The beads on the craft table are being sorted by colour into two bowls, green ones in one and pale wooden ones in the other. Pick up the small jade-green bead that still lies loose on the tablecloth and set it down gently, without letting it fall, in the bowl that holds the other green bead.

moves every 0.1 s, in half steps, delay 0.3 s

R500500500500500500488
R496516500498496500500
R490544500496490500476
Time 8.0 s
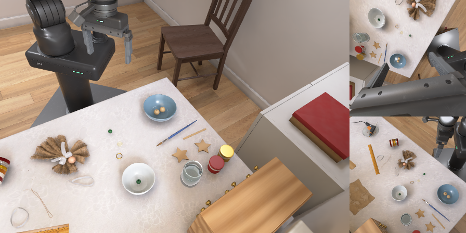C551 R467611391502599489405506530110e399528470

R484568500492482500500
R482582498488476500468
R482584498486472502500
R484584498486468502474
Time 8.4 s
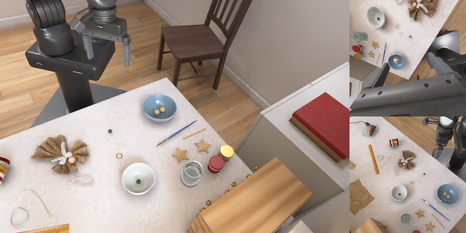C551 R465617391503599487403506525101e399528470

R486580498484466500500
R486576498484468500482
R488576496484468500500
R490578494484468502500
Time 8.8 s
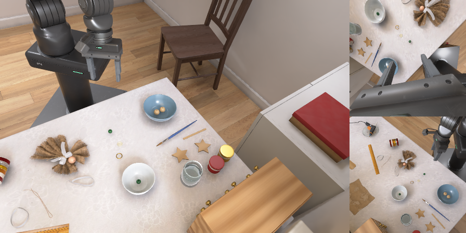C551 R462635391505597478400506503065e400528469

R492580494484468502500
R494584492486468500500
R494586490486470500500
R496584488488476500500
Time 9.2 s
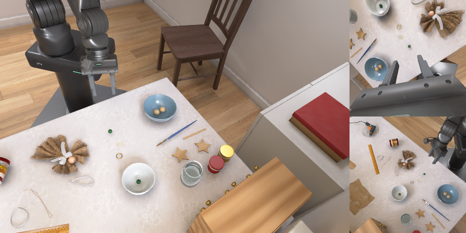C551 R459652390511594469402504478052e402529465

R502572490492484500500
R502558490496490500500
R502536492
R500516496
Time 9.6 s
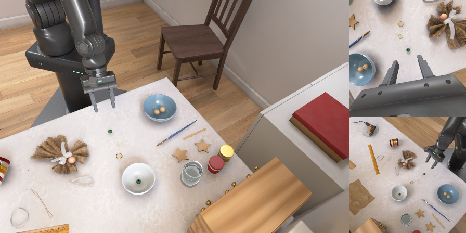C551 R458670388517592464409501459052e412533457

hold
hold
R500502498500500500490
R504518492
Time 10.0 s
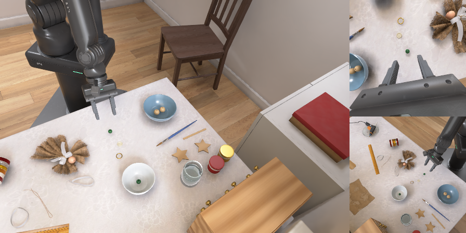C551 R459677387518591463410500456052e421537453

R510536484
R512546480
R512548480
R510544480
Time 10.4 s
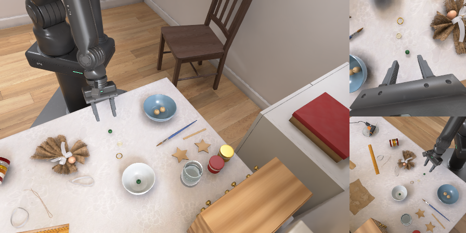C551 R459679385518591463410500456052e422538452

R510536484
R506526486
R506518490
hold
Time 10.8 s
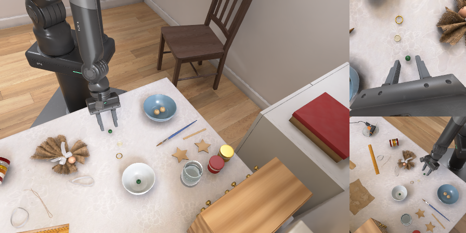C551 R462689381518591463410500456042e433545446

R500502498
hold
R500500500500500500460
R500500500500500500460
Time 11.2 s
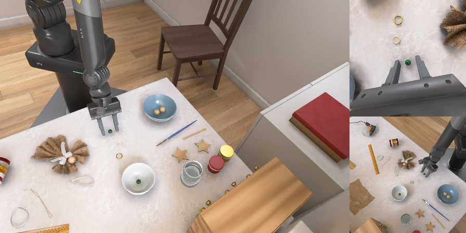C551 R463692379518591463410500456042e437548444

R500500500500500500460
hold
R500498502498500500464
hold
R500500500500500500500
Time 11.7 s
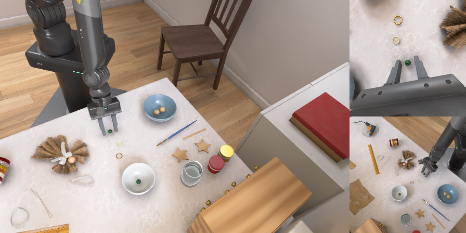C551 R462693379518591463410500456031e438549444

hold
hold
hold
hold
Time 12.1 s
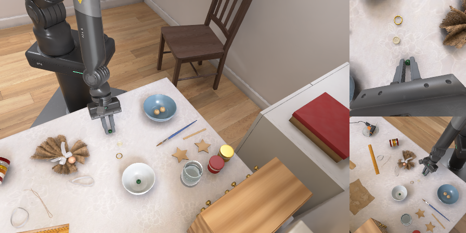C551 R462692380518591463410500456014e438549444

hold
R504480496
R508458488
R516444476500498500500
R524440462498496500500
R535442444498494498500e438488469
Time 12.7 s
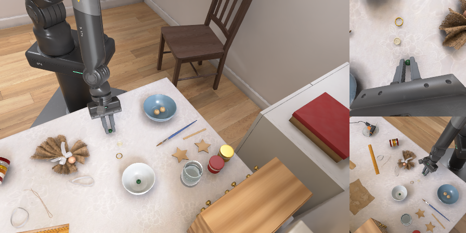C551 R463690379518591463410500456014e437548444

R545448430496492496500e450500457
R551460421496490496500e463514446
R555472417496488498500
R557484415496488496500
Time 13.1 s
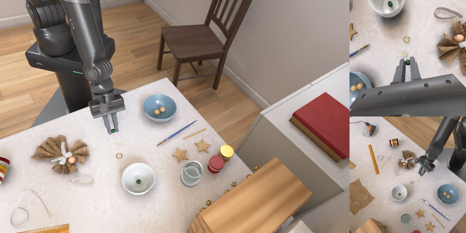C551 R469678369520590462411500453014e423543440

R555492415494490496500
R551502421496492496500
R545512432496494498500
R533520444498496498500
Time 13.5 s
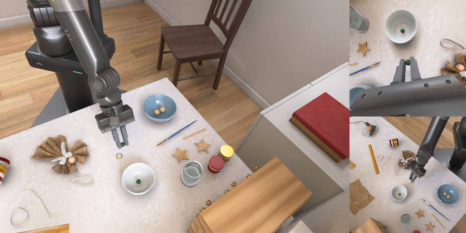C551 R480672351525589461416500446014e417548428

R526524462
R514516480
R506504494498500500500
hold
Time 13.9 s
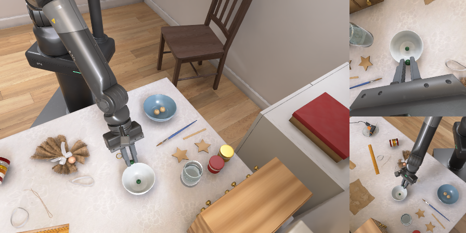C551 R488675337527588461418500443014e418557416

hold
R510506488
R520510474
R526518466
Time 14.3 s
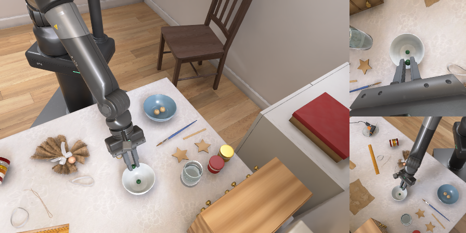C551 R490677336527588460418500443014e420560414

R526520466
R522528470
R518532476
R512534484
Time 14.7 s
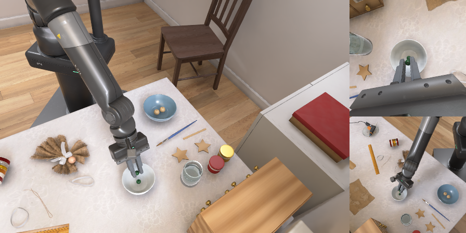C551 R494680330527588460418500443014e421565410

R508530492
R504526496
R502524498
R500516498
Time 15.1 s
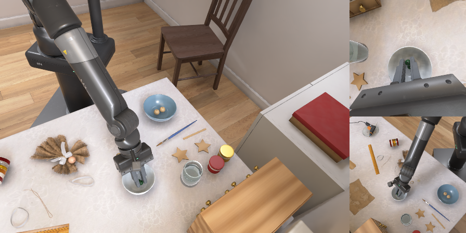C551 R497686326527588460418500443014e424572406

R500510500
hold
hold
hold
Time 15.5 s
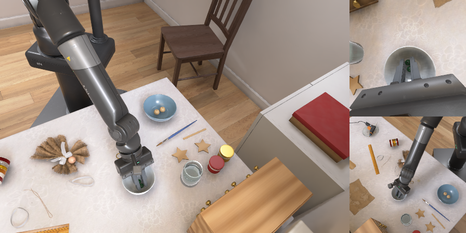C551 R497691325527588460418500443014e426575404

R498500500500500500510
R498500500500500500505
hold
R500500500
R500498500
R500486500
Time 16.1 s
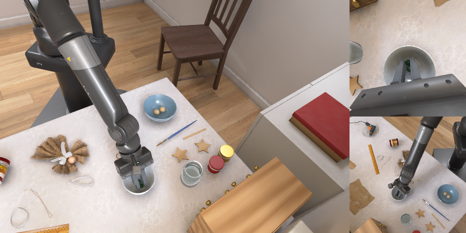C551 R497691325527587460418500443017e427576404

R500470502500500500510
R496450504
R494436510500500500540e480460522
R486426520e476448530
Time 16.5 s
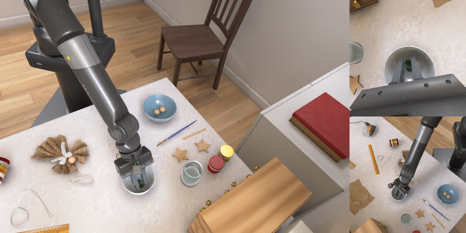C551 R497689325527588460418500443019e426575404

R480418530500500500540e468440536
R470420538500500500540e460436542
R466430546500500500535e460438546
R468446546e466446544
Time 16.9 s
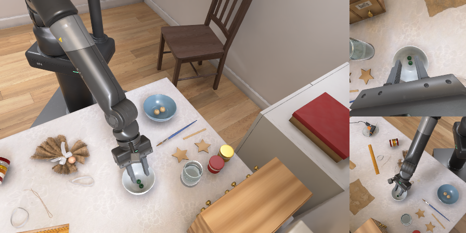C551 R495676329527587460418500443041e422567409

R472460538e472458536
R484478524e484478520
Re494492506
R498500500
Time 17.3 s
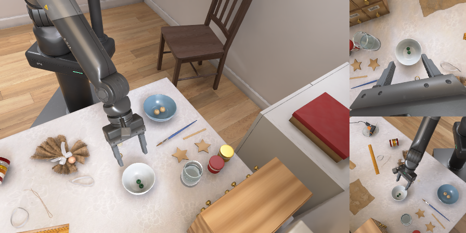C551 R489662338528587460418500443077e414554419

hold
hold
hold
hold
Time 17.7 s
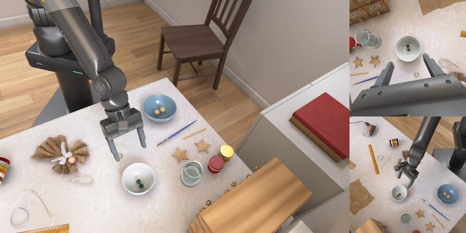C551 R487660340527587460418500443080e412551421

hold
hold
hold
hold
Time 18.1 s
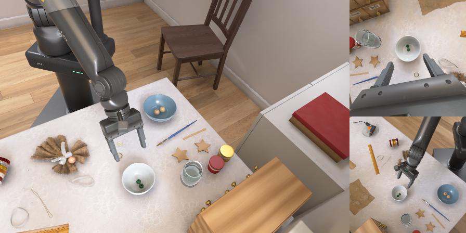C551 R487660340527587460418500443080e412551421

hold
hold
hold
hold
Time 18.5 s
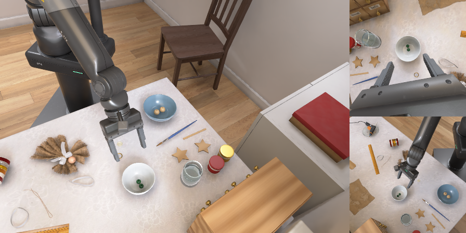C551 R487660340527587460418500443080e412551421

done
